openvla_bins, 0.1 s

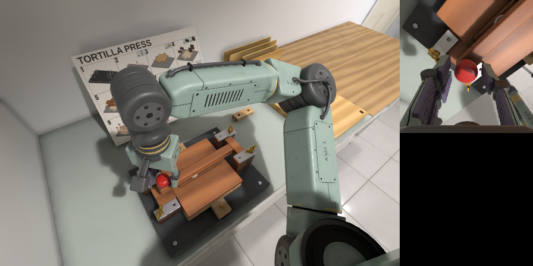R -88 109 458, -3 63 77, 98 17 -10, 45. Base. Camera 1444, 3 -63 -78

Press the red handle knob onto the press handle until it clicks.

128 121 120 128 128 128 181 128 128 128
